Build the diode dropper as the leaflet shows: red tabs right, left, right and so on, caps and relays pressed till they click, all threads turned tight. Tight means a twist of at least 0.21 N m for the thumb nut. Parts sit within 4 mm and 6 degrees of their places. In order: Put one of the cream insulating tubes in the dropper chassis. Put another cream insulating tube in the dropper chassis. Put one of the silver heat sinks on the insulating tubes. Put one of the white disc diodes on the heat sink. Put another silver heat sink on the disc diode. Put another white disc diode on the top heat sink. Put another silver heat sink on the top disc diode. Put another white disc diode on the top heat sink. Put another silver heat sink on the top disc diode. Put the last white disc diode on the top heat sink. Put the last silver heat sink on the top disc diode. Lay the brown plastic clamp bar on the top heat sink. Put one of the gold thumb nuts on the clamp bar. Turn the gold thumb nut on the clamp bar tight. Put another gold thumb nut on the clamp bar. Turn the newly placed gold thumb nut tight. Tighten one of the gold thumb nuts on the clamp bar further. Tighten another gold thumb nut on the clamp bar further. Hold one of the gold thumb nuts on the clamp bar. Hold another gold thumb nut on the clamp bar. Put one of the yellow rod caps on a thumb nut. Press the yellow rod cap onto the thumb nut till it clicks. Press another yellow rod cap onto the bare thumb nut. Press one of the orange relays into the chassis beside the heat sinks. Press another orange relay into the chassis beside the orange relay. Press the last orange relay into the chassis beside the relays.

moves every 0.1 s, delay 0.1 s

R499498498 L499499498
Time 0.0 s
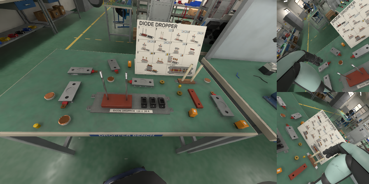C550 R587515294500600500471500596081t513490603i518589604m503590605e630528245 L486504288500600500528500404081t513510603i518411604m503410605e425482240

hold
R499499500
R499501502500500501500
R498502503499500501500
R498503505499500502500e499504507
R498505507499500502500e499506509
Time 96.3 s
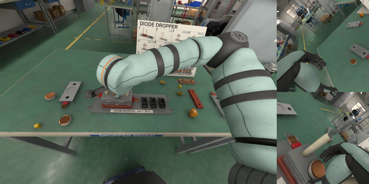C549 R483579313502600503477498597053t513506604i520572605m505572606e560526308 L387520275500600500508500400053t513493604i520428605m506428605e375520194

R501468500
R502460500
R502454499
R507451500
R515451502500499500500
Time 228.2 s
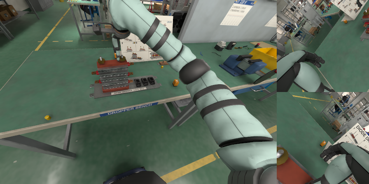C549 R480557351500600499471500596064t519498604i520574605m505575605e552547312 L387521275500600500508500400073t512503605i521418605m505418605e375519194

R520500504t491509500
R520500497t484505500
R517500490t482496500
R511500484t482488500
R501499482t488484499
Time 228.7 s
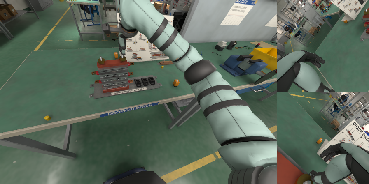C550 R487556352500600500473500596042t515520604i520574605m505575605e558547311 L387521275500600500508500400073t512503605i521418605m505418605e375519193

R493498484t495487499
R489499491t504494500
R487499498t508498501
R488499503t508501501
R491499509t508504501
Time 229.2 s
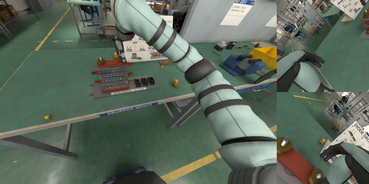C549 R483557347500600500471500596062t506500603i520574605m505575605e556546312 L387521275500600500508500400073t512503605i521418605m505418605e375519193

R496499513t506507501e487505499
R502499515t502508501 L501499500
R509499513t498510501
R516500509t495509500
R519499504t493507500
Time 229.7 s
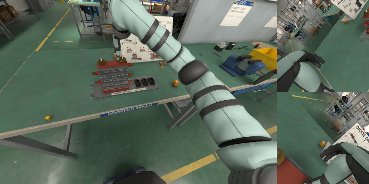C549 R481557353500600500472500596060t522502604i520574605m505575605e552548312 L387522276500600500508500400073t512503605i521418605m505418605e376519193

R520500497t486503500
R517500490t485495500
R510500484t484487501
R501500482t490482500
R493499484t496484499
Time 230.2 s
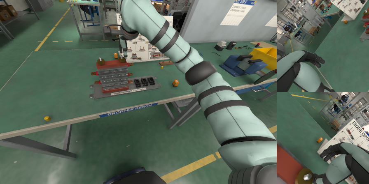C549 R487557350500600500472500596046t510516604i520574605m505575605e558548311 L387521275500600500508500400073t512503605i521418605m505418605e375519192

R489498491t500490499
R487499498t504497500
R488499504t506502501
R492498509t506505501
R497498512t504507501
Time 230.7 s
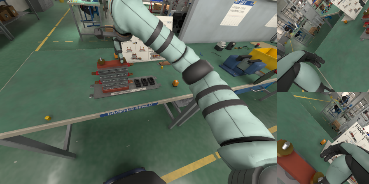C549 R481557348500600500471500596064t510498604i520574605m505575605e554547312 L387521276500600500508500400073t512503605i521418605m505418605e375519193

R503499515t502509501
R509499514t498510501
R515499510t494510501
R519500503t492508500
R520500496t490502500
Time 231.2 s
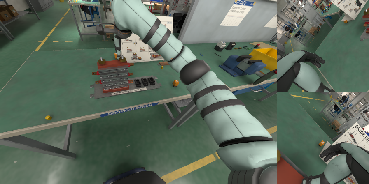C549 R483557354500600500472500596055t524507605i520574605m505575605e554547312 L387522276500600500508500400073t512503605i521418605m505418605e376519193

R517500490t488494500
R510500484t485487500
R501499482t489483500e501504500
R493498484t494484499
R491499487t499490499
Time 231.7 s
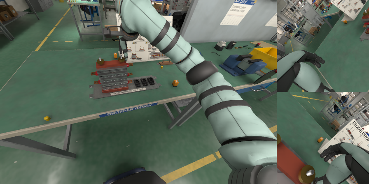C549 R487557349499600500471499596053t508509604i520574605m505575605e558548311 L387521275500600500508500400073t512503605i521418605m505418605e374519193

R494499488t505498500
R501499489t507502501
R508498489
R508498491
R505498496
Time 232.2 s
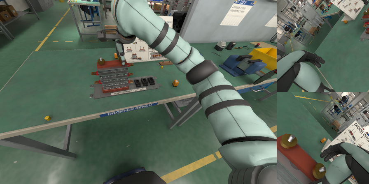C549 R486557343500600501471499596059t512503604i520574605m505575605e559547311 L387521276500600500508500400073t512503605i521418605m505418605e375519193

hold
R501499499
hold
R500498502
R498498507
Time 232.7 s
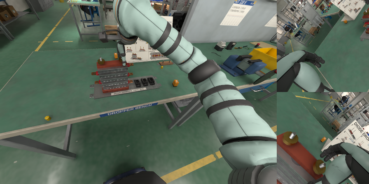C549 R486557342500600500471500596058t512504605i520574605m505575605e560546311 L387521276500600500508500400073t512503605i521418605m505418605e375519193

R498498510
R498499509
R496499507
R491498505
R488498506
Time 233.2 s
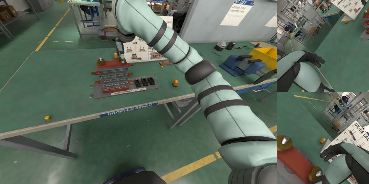C549 R484557347500600500471500596060t512502604i520574605m505575605e557547312 L387521276500600500508500400073t512503605i521418605m505418605e375519193

R490499510t501505500
R496499513
R503499515t499509501
R510499513t496509500
R515499508t493508500
